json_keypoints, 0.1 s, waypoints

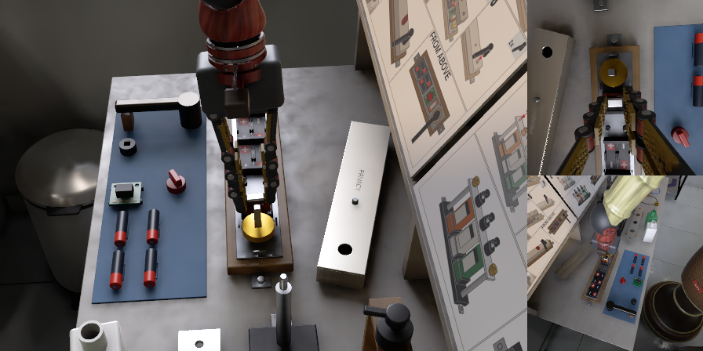R 572 -233 57, -6 -19 -98, -82 56 -6, 23. Camera 219 -725 707, 42 56 -72, 79 -62 -2
{"arm": {"points": [578.9, -210.2, 174.8, 589.8, -245.4, 58.6, 554.4, -221.1, 55.9]}}

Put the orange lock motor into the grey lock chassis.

{"arm": {"points": [576.5, -217.4, 173.9, 584.7, -241.7, 55.5, 557.0, -222.5, 54.5]}}
